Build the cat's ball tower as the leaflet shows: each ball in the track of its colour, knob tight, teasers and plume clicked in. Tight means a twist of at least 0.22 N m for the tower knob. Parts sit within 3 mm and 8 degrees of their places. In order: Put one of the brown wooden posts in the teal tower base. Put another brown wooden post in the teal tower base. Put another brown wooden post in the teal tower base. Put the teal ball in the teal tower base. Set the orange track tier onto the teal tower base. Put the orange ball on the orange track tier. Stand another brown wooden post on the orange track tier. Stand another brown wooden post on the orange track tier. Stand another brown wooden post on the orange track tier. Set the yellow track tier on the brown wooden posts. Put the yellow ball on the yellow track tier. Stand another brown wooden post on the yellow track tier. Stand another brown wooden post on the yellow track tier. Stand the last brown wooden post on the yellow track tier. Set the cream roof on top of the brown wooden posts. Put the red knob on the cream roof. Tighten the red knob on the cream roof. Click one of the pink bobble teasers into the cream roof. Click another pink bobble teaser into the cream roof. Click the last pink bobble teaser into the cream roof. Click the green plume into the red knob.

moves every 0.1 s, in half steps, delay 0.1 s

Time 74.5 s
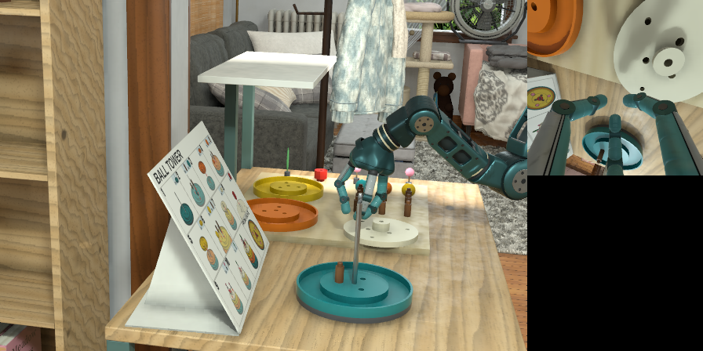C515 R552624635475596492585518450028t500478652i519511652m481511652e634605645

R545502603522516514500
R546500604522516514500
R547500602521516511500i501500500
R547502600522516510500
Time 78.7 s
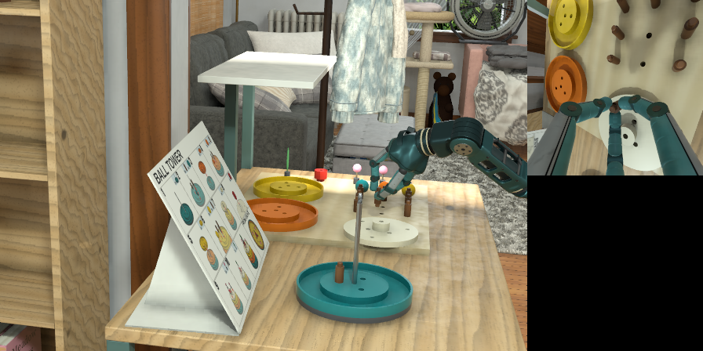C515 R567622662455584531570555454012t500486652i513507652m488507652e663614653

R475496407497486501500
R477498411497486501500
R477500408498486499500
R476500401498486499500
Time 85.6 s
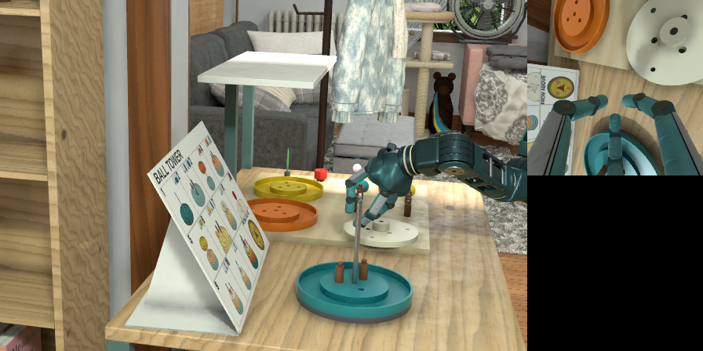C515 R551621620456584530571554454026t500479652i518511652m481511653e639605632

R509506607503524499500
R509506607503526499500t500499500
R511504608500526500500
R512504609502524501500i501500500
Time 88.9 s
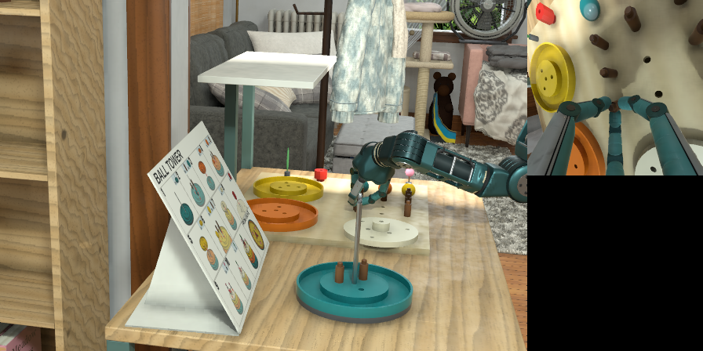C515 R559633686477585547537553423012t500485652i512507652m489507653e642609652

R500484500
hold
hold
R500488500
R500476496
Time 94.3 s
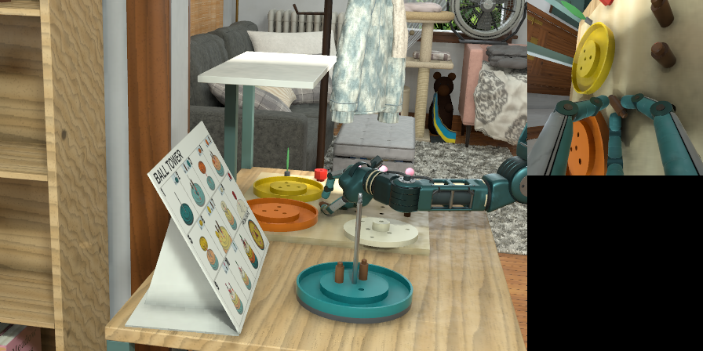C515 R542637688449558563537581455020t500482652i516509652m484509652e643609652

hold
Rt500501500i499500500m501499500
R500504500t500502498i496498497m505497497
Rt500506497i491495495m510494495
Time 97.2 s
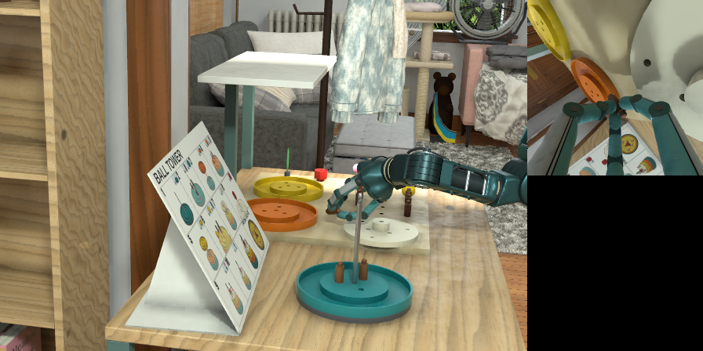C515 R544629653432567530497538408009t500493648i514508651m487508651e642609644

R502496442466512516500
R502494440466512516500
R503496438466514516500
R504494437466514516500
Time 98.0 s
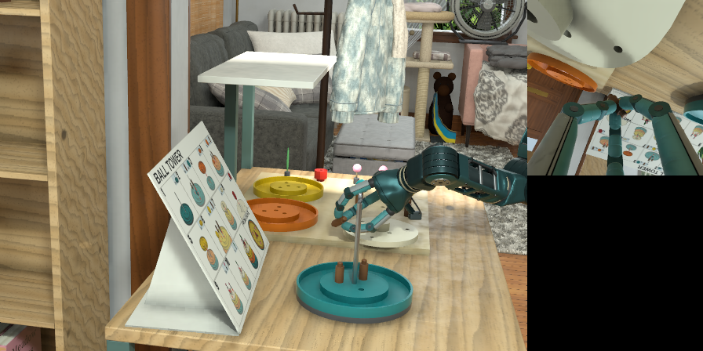C515 R545627627421560514475488404009t500493648i514508651m487508651e640607637

R505492432466516513500
R506492433467516514500
R505492432467516514500
R506492433467518512500
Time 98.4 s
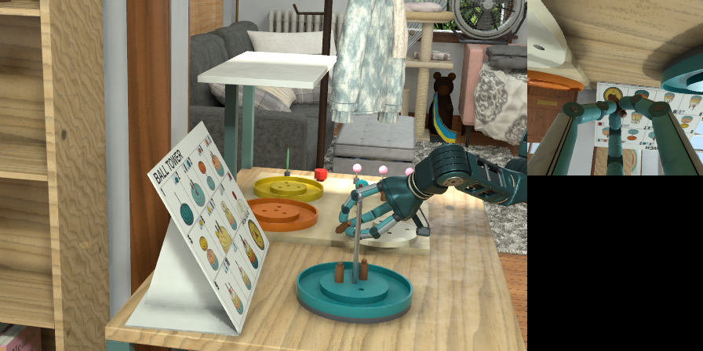C515 R546625613416554509467463413009t500493648i514508651m487508651e639605632

R507490431467520512500
R508488430467520512500
R510488430468522510500
R511486433468522508500
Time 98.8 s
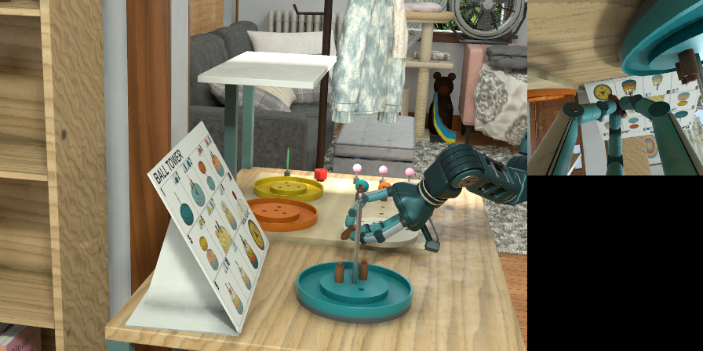C515 R547623599413549509459441430009t500493648i514508651m487508651e637602625

R511484433469524506500
R513486432469524504500
R513486432470524502500i488494494
R512490436471526498500i488494494
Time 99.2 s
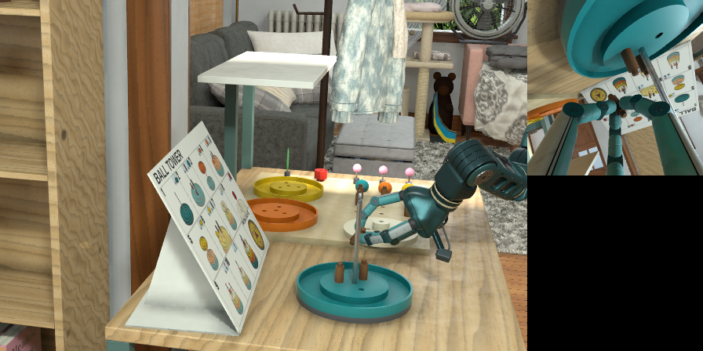C515 R550620585413548514452427452009t500493648i514508651m487508651e635596617

R510492442473526495500i488494494
R508494450475524491500i488494494
R506496458478520490500i488494494
R504500468481518490500i488494494
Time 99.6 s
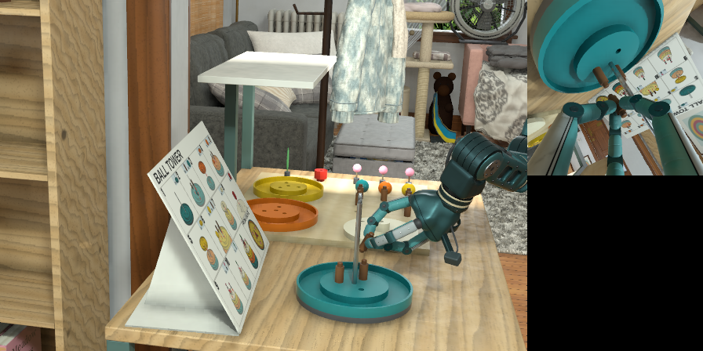C515 R552619574418554520442422476009t500493648i514508651m487508651e631588608

R501502473484516487500i488494494
R496504478485516485500i488494494
R495504479483516484500i488494494
R493506483483516484500i488494494
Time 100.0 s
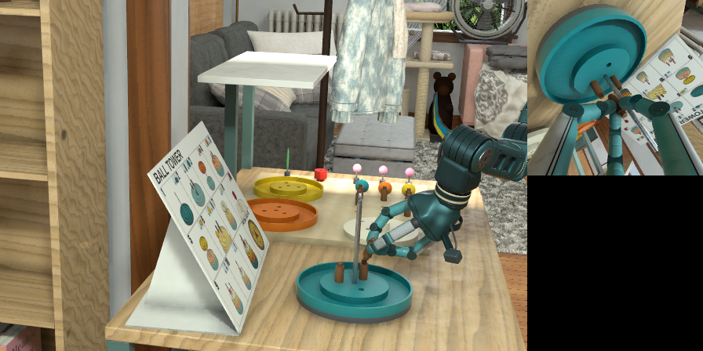C515 R553620568426564523433426492009t500493648i514508651m487508651e626581604

R491504484482516486500i488494494
R488506484481516485500i488494494
R485506485481516485500i488494494
R486504488482516486500i488494494
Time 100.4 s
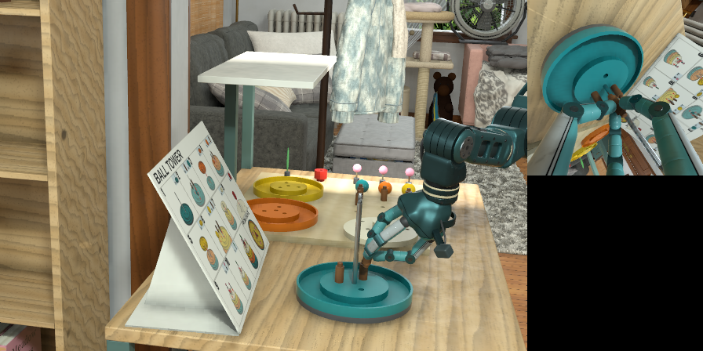C515 R551621565436574523426433510009t500493648i514508651m487508651e621573601

R487504491483514489500i488494494
R490504493486510492500i488494494
R493502496489508494500i488494494
Ri488494494
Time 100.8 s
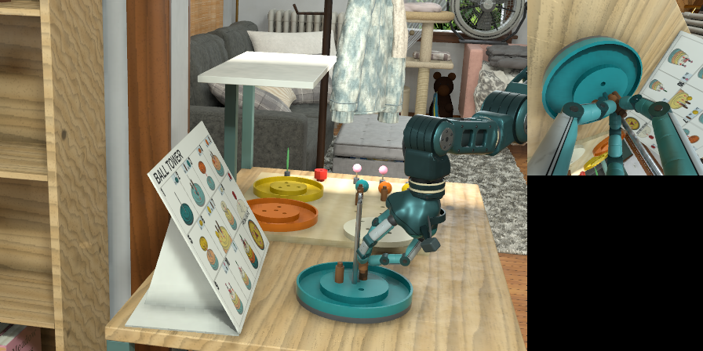C515 R549623563444580521423440523009t500493648i514508651m487508651e615565601

Ri488494494
Ri488494494
Ri488494494
R500502500i488494494
R500510500m512494493e500510500
R500520500m512494493e500522500
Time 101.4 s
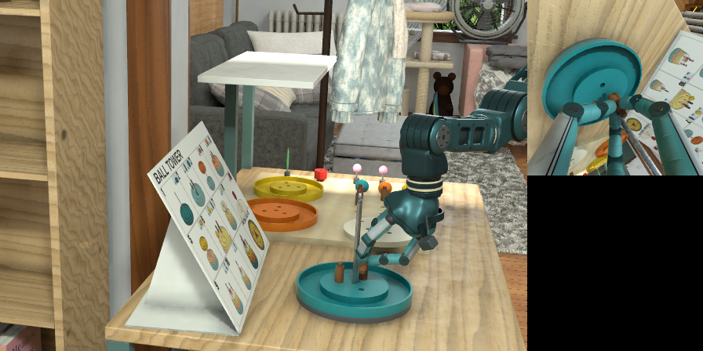C515 R549623563445581520423441525009t500493648i514508651m487508651e614564601

R500528500i488494494e500530500
R498522499i488494494m512494494e502522501
Ri488494494m512494494
R500500500i488494494m512494494
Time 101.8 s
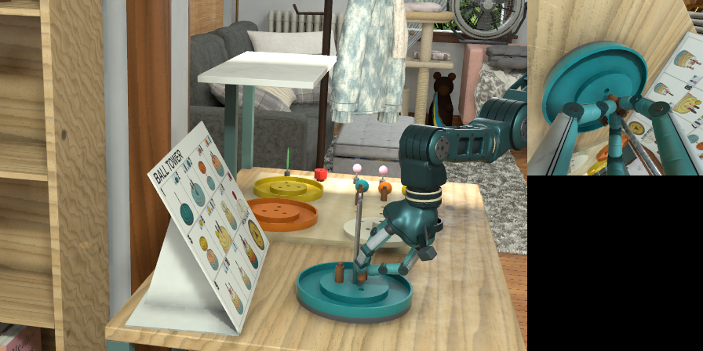C515 R548627563445581520423441525009t500493648i514508651m487508651e614569601

Ri488494493m512494493
Ri488494493m512494493
Ri488494493m512494493
R500504500i488494494m512494494
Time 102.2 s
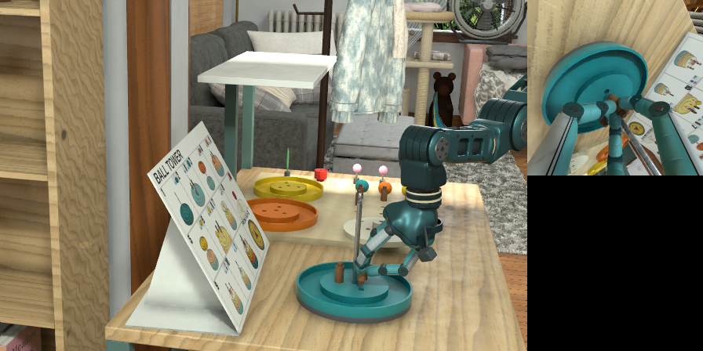C515 R548627562445581520423441525009t500493648i514508651m487508651e614569601

R502508501i488494494m512494494
R502510501i488494494m512494494
R502510501i488494494m512494493
R502508501i488494494m512494493
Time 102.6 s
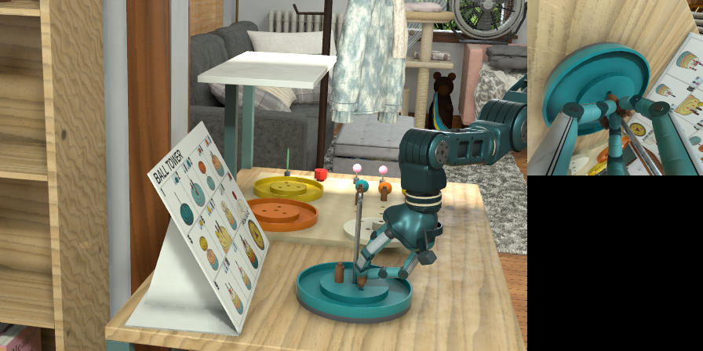C515 R549629563445581520423441525009t500493648i514508651m487508651e614569601

Ri488494494m512494493
R500500500i488494494m512494494
Ri488494494m512494494
Ri488494494m512494494
Ri488494493m512494493
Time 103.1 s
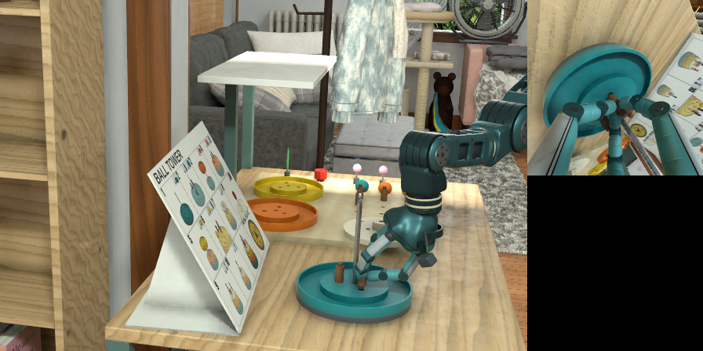C515 R549630563445581520423441525009t500493648i514508651m487508651e614570601

R498500499i488494493m512494493
R498502499499500502500i488494494m512494493
R498504499i488494494m512494494
R500506500i488495494m512494494
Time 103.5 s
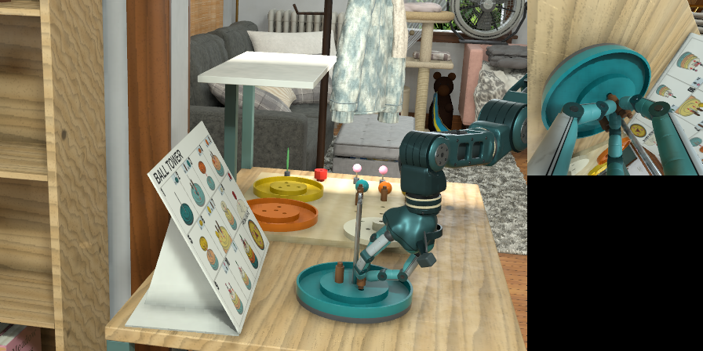C515 R548630562444581520423441525009t500493648i514508651m487508651e614570601

R500506500i488494494m512494494
R502508501i488494494m512494493
R500508500i488494494m512494493
R500504500i488494494m512494493
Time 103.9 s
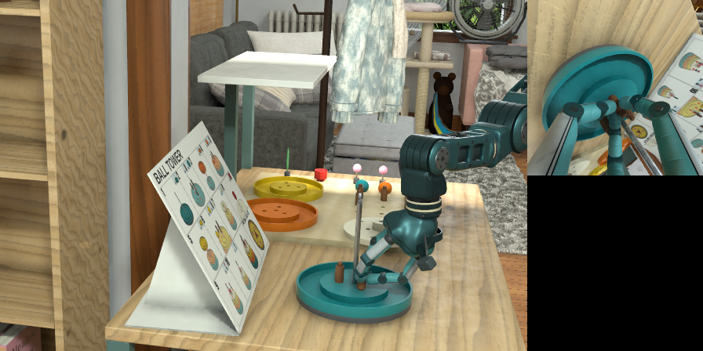C515 R549631563444581520423441525009t500493648i514508651m487508651e615570601

Ri488494494m512494494
Ri488494494m512494494
Ri488494494m512494494
Ri488494493m512494493
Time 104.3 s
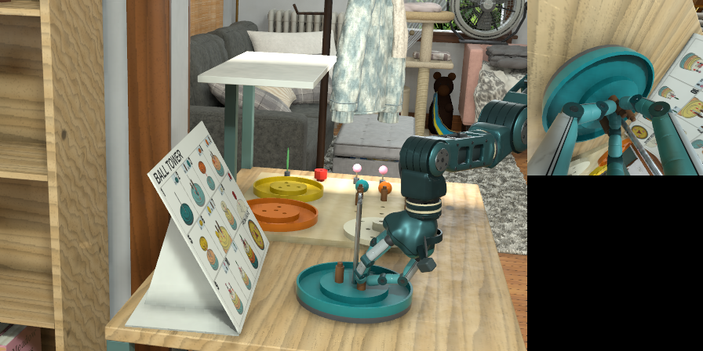C515 R549632563444581520423441525009t500493648i514508651m487508651e615570601

Ri492497496m508496496
Ri499499499m501499499
Rt500499500i501500500m499500500
Rt500498500i501501500m499501500
Rt500497500i501501500m499501500
Rt500497501i502501500m498501500
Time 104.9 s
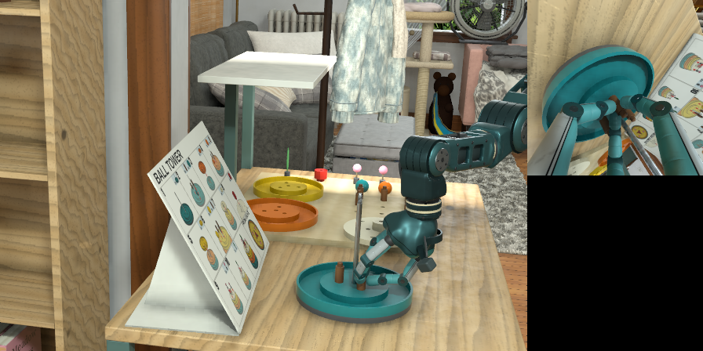C515 R549632562444581520423441525012t500492648i515509651m485509652e615570601

Rt500497501i502501500m498501500
Rt500498500
Rt500494502m498501500
Rt500492503i501501501
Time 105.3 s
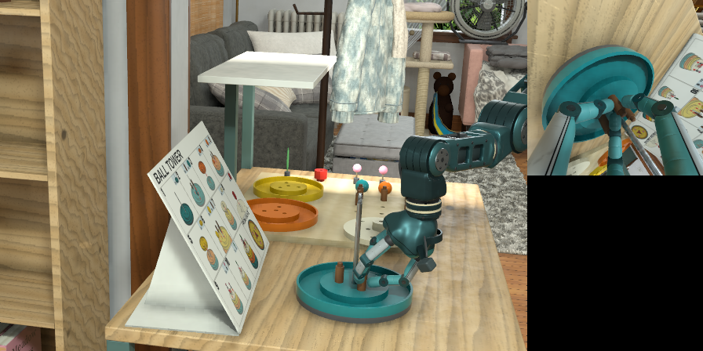C515 R549632562444581520423441525017t500489649i517510651m483510652e615570601

Rt500492503
Rm499501501
Rt500497501
R500498500
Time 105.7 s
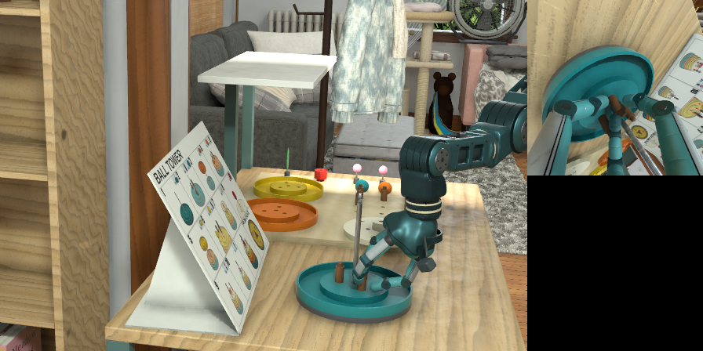C515 R549632562444581520423441525025t500480652i519511652m482511652e615570601

R500496500
hold
R500498500
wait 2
R500492500
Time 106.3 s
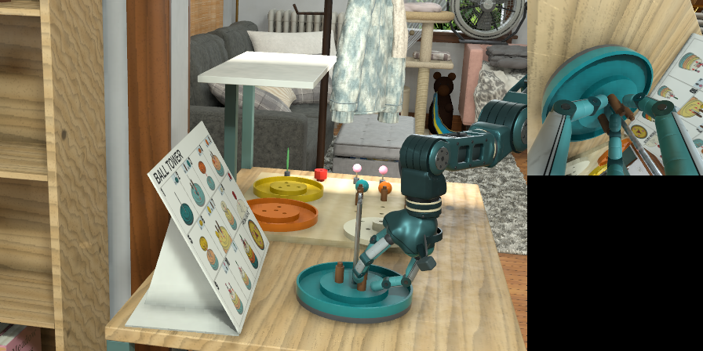C515 R549631562444581520423441525026t500479652i519511652m481511653e615570601

R500482500
R500474500
R500470500t500499500
R500468500
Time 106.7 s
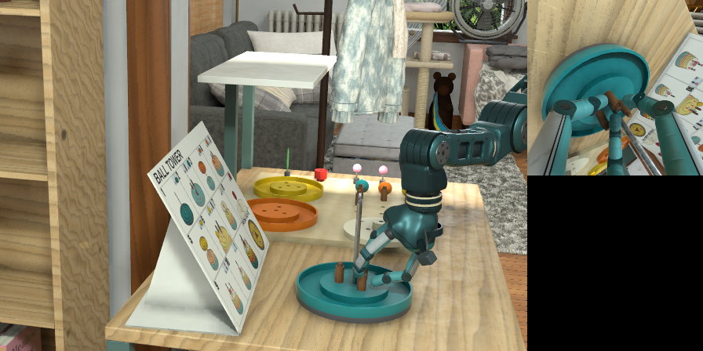C515 R548628562444581520423441525026t500479652i519511652m481511653e615570601

R501468503
R502476505497506501500
R506486510496514503500
R512494516494520503500
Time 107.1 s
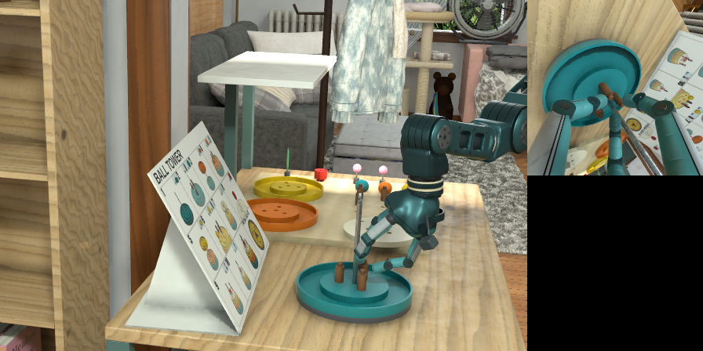C515 R549622563444581520424441527027t500478652i519511652m481511653e615571602

R517496523494524503500
R518500530494526503500
R518502534495526502500
R514506537495524502500
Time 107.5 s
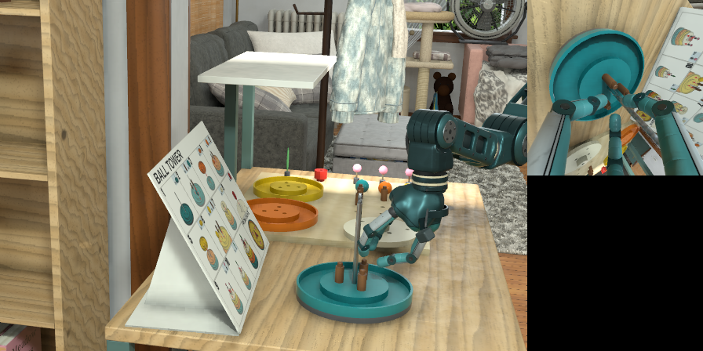C515 R552621567446580525431441541027t500478652i519511652m481511653e617578605

R512506536495522502500
R512508538496522500500
R511508540494524499500
R507508547493526501500
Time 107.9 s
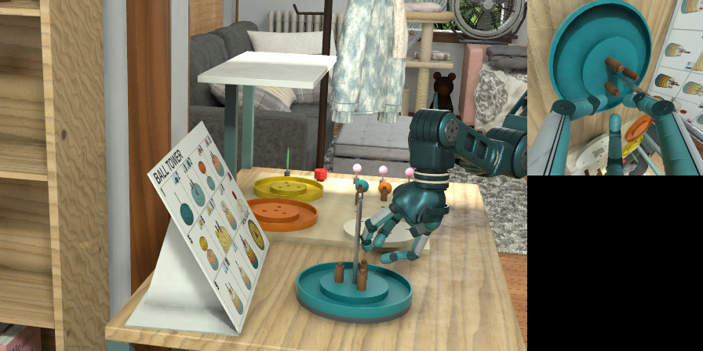C515 R555622575450581530439442554027t500478652i519511652m481511653e619585609

R504510556493528501500i501500500
R502510569491532500500
R499510579488536501500t500499500i502501500m499501500
R495510586488538501500
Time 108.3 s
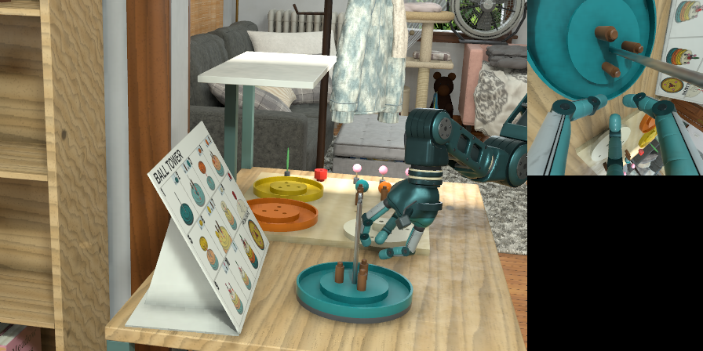C515 R556624586457583535451446569027t500478652i519511652m481511653e621591616

R493510589488538501500t500498500i502501500m498501500
R492508591487538500500t500498500m498501500
R492506596487538500500t500497500i502501500m497501500
R493504598488538498500
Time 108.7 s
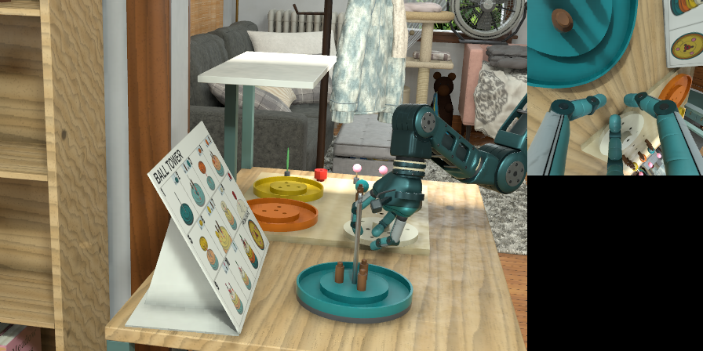C515 R555626605466587537472453584031t500476652i521512652m480512653e621597627

R493504598488538498500t500498500i502501500m498501500
R495504602488538498500t500498500i502501500m498501500
R497502603489538499500t500498500i503502500m498501500
R500500606489538499500t500498500i502501500
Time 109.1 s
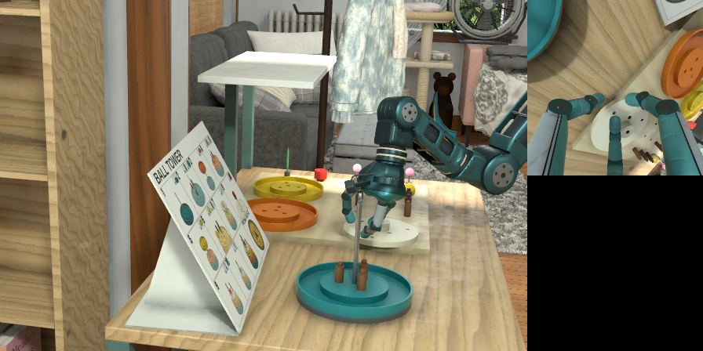C515 R554627625477591536496462592036t500473652i523513652m477513653e620601639

R501498609489538499500t500498500i502501500m498501500
R502498610488538498500t500498500i502501500m498501500
R505498609488538498500t500498500i502501500m497501500
R507496610488538501500t500498500i502501500
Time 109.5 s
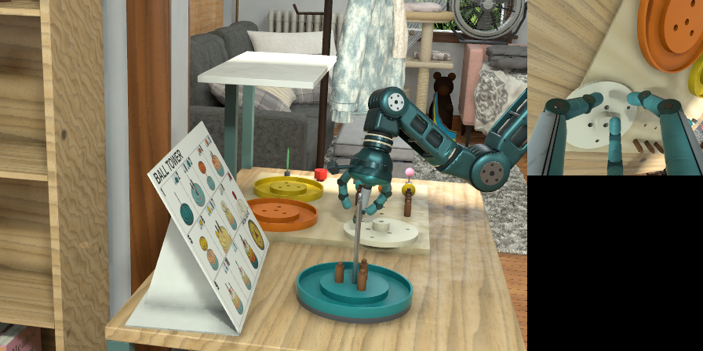C515 R554627647488594533521470593041t500471652i525514653m475514653e620603650

R507496610488538501500t500498500i502501500m498501500
R509496611488538501500t500498500i502501500m498501500
R510494612488538501500t500498500i502501500m498501500
R512494613488538501500t500498500
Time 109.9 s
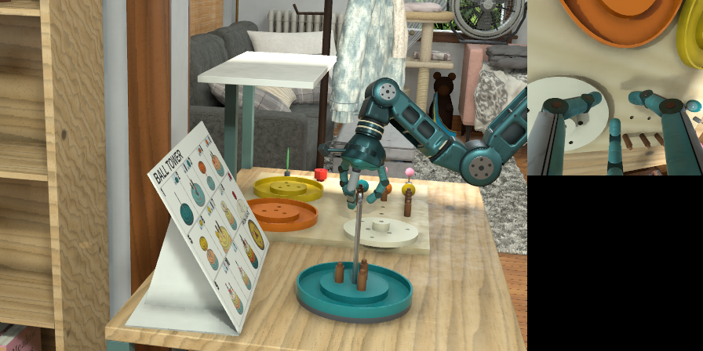C515 R556627670496596526546479586046t500469652i527516653m473516653e621603662

R515494612488538501500
R518496611487538502500
R519496610487538502500
R519498608487538502500
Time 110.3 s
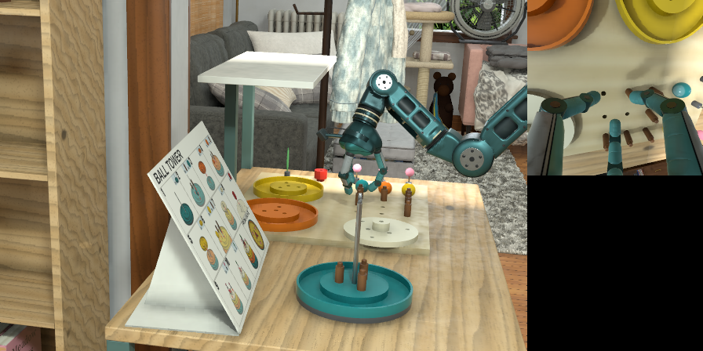C515 R559626693501599517568486572049t500467652i529516653m471516653e622601675

R520500606489536503500
R522504603488536505500
R523508594490534506500
R519510578491530504500
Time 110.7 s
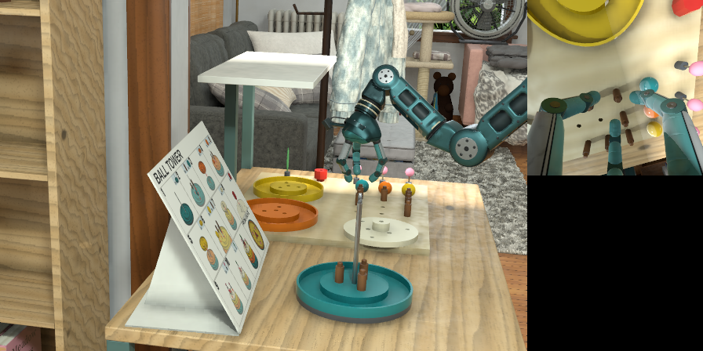C515 R563626714503600507585494553050t500467652i529516653m471516653e624598687

R516510563494524503500
R512510545494518503500
R509508530496512503500
R505504516499506502500
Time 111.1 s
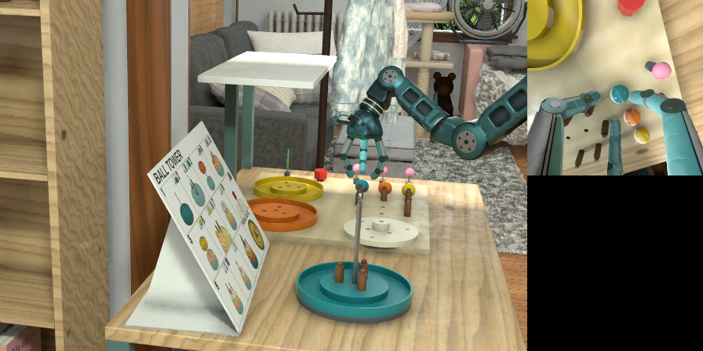C515 R566628728501600500593499537050t500467652i529516653m471516653e627597694

hold
hold
hold
R499512497
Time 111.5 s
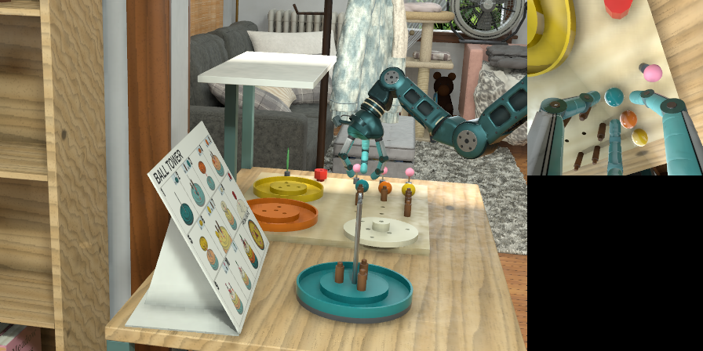C515 R567628730500600500594500534050t500467652i529516653m471516653e628596695

R499526497
R499532497501500498500
R499528497t500502500i497498500m503498500
R500520500t500505500i495497500m505497500
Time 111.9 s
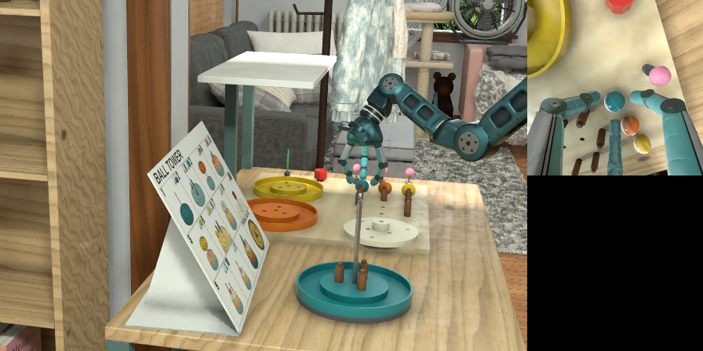C515 R567633730501600500594499534050t500467652i529516653m471516653e629598694

R500514500
R500506500t500504500i495497500m505497500
Rt500504500i495497500m505497500
R500500500t500504500i495497500m505497500
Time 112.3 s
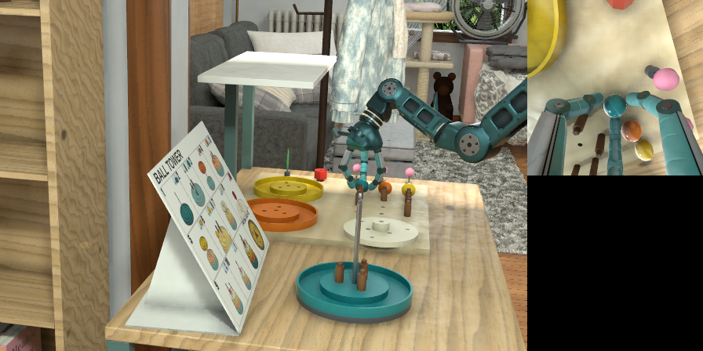C515 R567636730501600500594499534037t500472652i523513653m477513653e629598693

Rt500504501i495497500m505497500
Rt500504500i500500499m501499499
Rt500501499i496498498m504498498
Rt500504497i492495496m509495496
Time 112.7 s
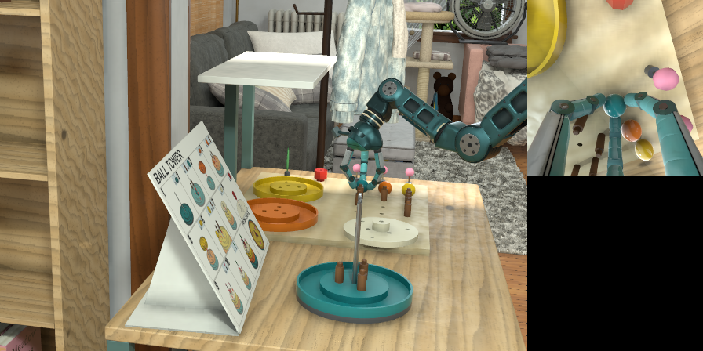C515 R567636730501600500594499534033t500475653i521512653m479512653e629598693

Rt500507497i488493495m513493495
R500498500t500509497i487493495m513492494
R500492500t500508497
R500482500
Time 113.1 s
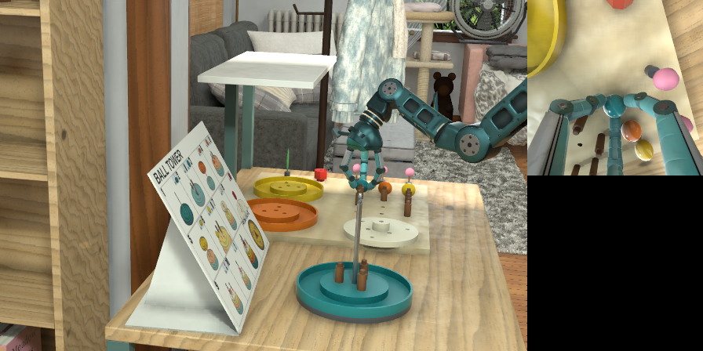C515 R567636730501600500594499534030t500476652i520512652m480512653e629598693

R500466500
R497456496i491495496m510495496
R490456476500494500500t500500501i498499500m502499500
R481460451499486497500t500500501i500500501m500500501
